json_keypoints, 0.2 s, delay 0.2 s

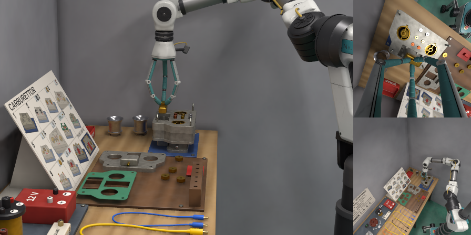R 211 -693 147, 0 1 -100, 55 83 1, 10, tips 0 -11 198, 10 6 199, -10 6 199. Base. Camera 1109 966 644, -48 -83 -28, -87 49 2
{"arm": {"points": [210.4, -693.4, 267.5, 202.3, -705.2, 147.4, 219.0, -680.1, 147.6], "thumb": [0.0, -11.2, 197.8], "index": [10.2, 5.5, 198.7], "middle": [-10.1, 5.9, 198.7]}, "base": [0.0, 0.0, 0.000]}

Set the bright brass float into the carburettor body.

{"arm": {"points": [203.9, -701.8, 253.2, 198.3, -710.4, 133.3, 209.4, -693.8, 133.2], "thumb": [0.0, -8.2, 197.8], "index": [-0.8, 2.3, 194.7], "middle": [0.8, 2.6, 194.8]}, "base": [0.0, -0.1, 0.000]}
